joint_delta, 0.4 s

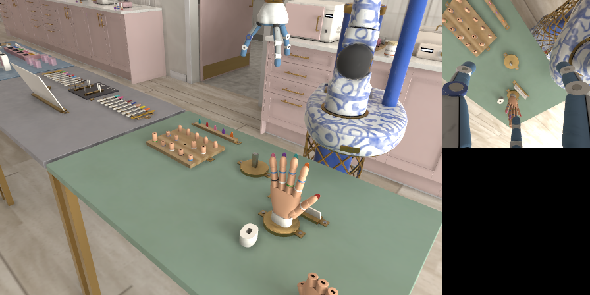R joints 10 -14 -39 116 -9 75 -136, 223 -248 383, 0 0 -100, 0 100 0, 142, tips 0 -82 147, 71 41 147, -71 41 147. Torso joints 591. Base. Camera 1220 -26 622, -82 -31 -49, -36 93 2

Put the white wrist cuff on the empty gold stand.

R500502498499501500497500 B546559500
